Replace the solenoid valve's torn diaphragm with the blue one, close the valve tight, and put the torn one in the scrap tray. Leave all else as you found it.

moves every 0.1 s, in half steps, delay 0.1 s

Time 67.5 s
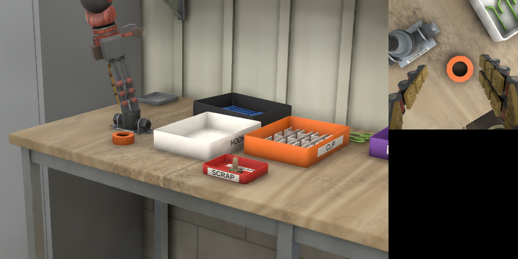C516 R455599664519598508538500407080e393457602

R496536484491504527500
R496522488494502517500
hold
hold
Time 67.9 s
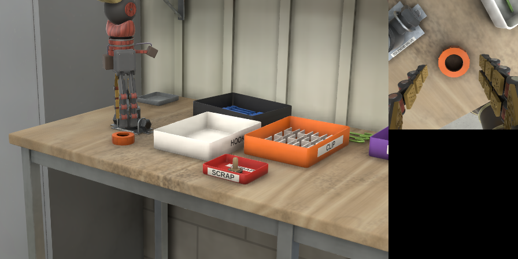C516 R455607661500600500535500407080e402465606

hold
hold
hold
hold
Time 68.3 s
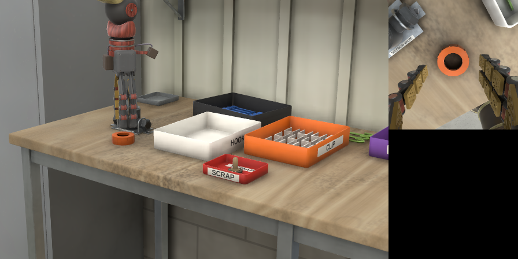C516 R455607660500600500536500407080e402465606

hold
hold
R497520498
R495544497500500500488
R495558497
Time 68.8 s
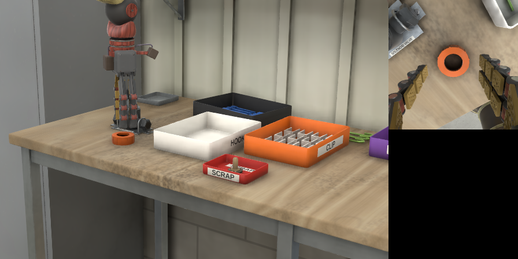C516 R455608660500600500536500407080e403466606

R498546499
R498526499
hold
hold
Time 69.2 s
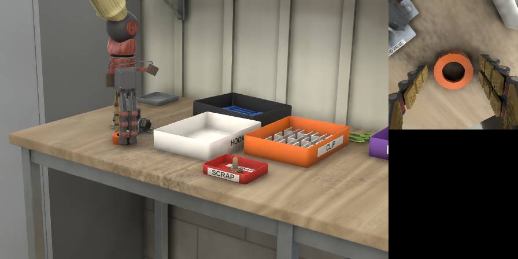C516 R455618660500600500536500407078e406471609

R497496498500500500474
hold
hold
R498496499
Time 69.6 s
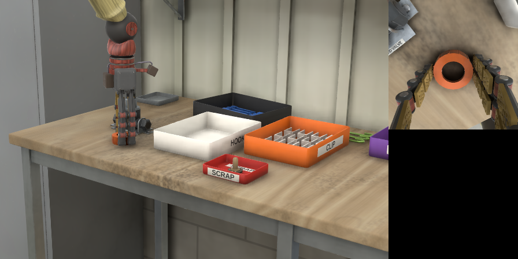C516 R454618660500600500536500407058e406471610

hold
hold
hold
hold
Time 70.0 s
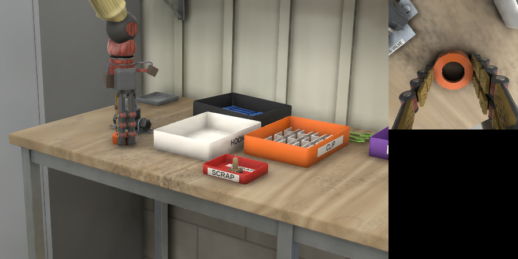C516 R455618660500600500536500407056e406471609

hold
hold
R497494498
hold
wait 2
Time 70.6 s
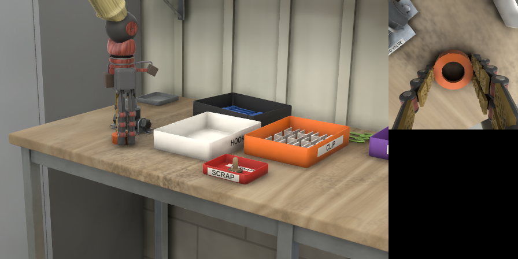C516 R454618660500600500536500407056e406471609

hold
R497474501
R497448501
R499416502
R497400505
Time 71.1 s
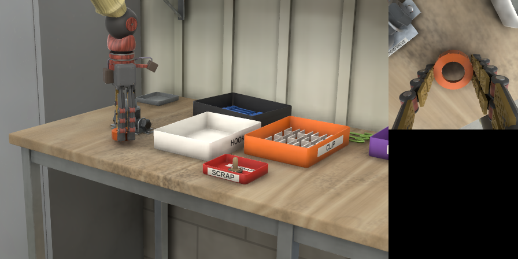C516 R454614660500600500536500407056e404468608

R500390519500498500500
R502394532500496500500
R505410553500494500500
R507430572500492500500
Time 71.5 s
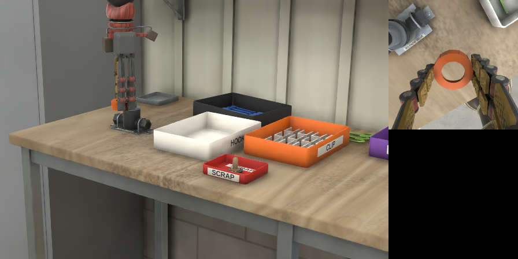C516 R455594663500600500537500407056e398460603

R507456591499490502500
R507478600500490500500
R505496588500492500500
R503506568503494499500
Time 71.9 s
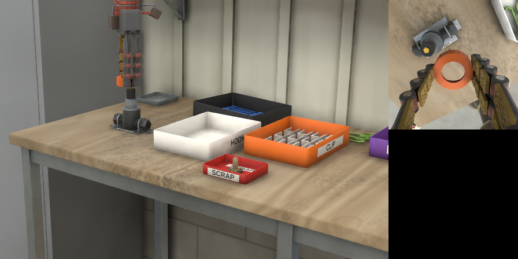C516 R456584681500600499542499409056e398465610

R503518537503496499500
R501526514
R499520502
hold
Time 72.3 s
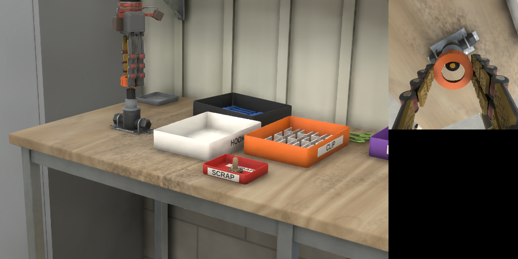C516 R457587691500600499545500411056e400471616

hold
hold
R497518498
R498538499
R498554499
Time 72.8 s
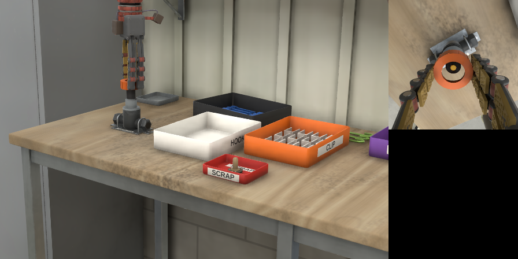C516 R457589691500600500545500411056e400472617

R500550500
R498544496
R498530496
R498518496
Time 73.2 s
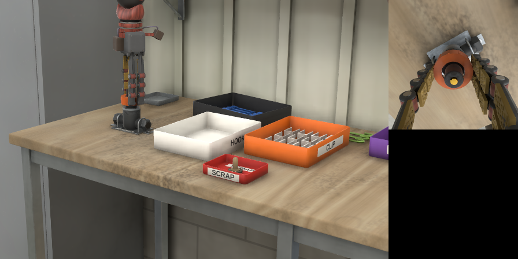C516 R457601691500600500545500411056e402477619

R498516499
R498506499
hold
hold
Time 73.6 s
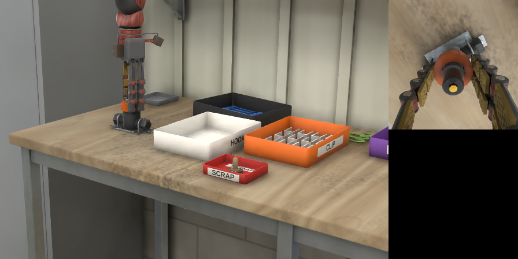C516 R457604691500600500545500411056e403478620

R498500499500546500500
R498500499500592500500
R498500499500616500500
R498498499498620499500
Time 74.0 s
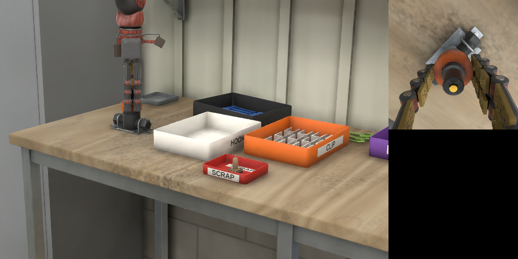C516 R457604691500600500507500400056e403478620

R498498499498620499500
R498498499498620499500
R499498497498620499500
R499498497498620499500
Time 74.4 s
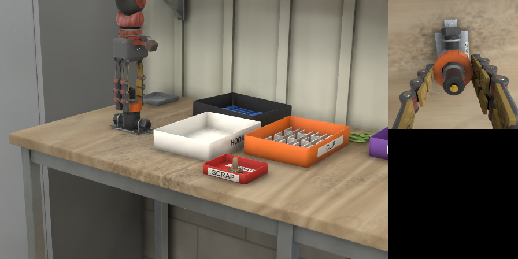C516 R457604691500600501430500428056e403478620

R498498496498618499500
R498498496497618501500
R498498496497620501500
R498498496497620501500
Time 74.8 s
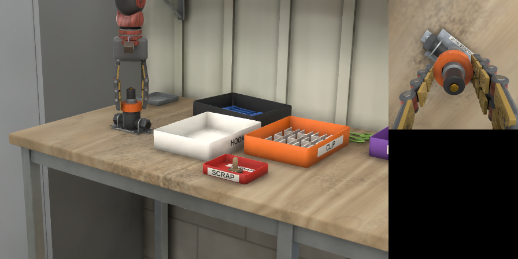C516 R457604691500600501400500504056e403478620

R497498498497618501500
R497496498497618501500
R497496498497618501500
R497496498497620501500
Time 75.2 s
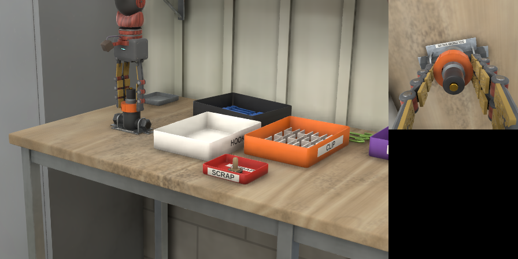C516 R458604691500600501436500577056e403478620

R497496498497620501500
R497496498497620501500
R497496498497618501500
R497496498497618501500
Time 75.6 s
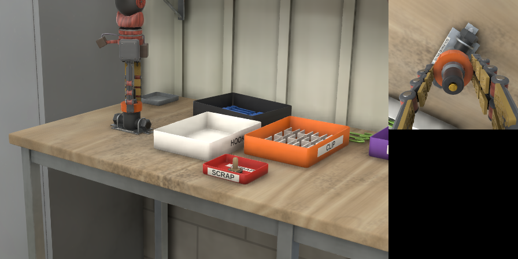C516 R458604691500600501514499599056e403478620

R497496498497618501500
R497496498497620501500
R497496498497620501500
R497494498497618501500
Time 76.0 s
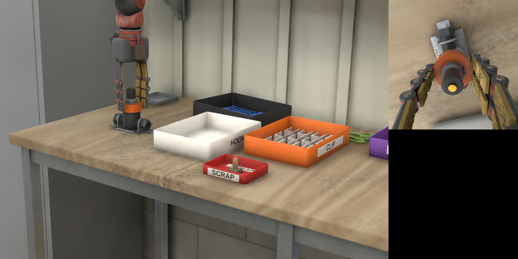C516 R458604691501600501583499556056e403478620

R497494498497618501500
R497496498499614502510
R498496499499590502500
R498498499499558502500
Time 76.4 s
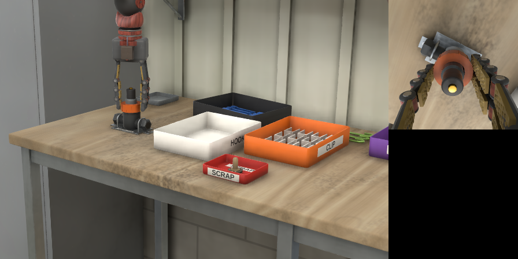C516 R457604691501600501598500479056e402478620

R498500499499528502500
R498500499499510502500
Re509506512
R498498499
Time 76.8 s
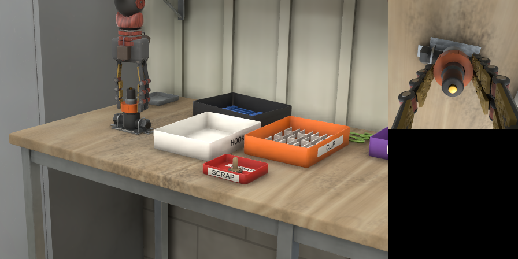C516 R457605691500600500592500461060e403479620

hold
hold
hold
R498496499500454500500
R498496499500408500500
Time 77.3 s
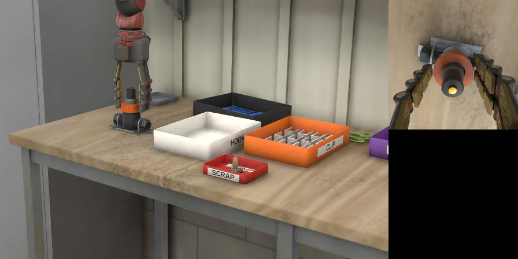C516 R457605691500600500592500461066e403479620

R497496498502382501500
R497496498502382501500
R499496497502382501500
R499496497500382500500
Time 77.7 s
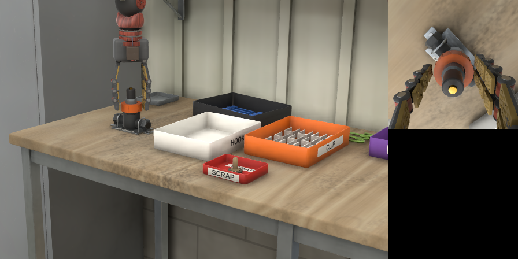C516 R457605691500600500595500532066e403479620

R498496499500380500500
R498496499502380501500
R498496499502382501500
R499496497502382501500
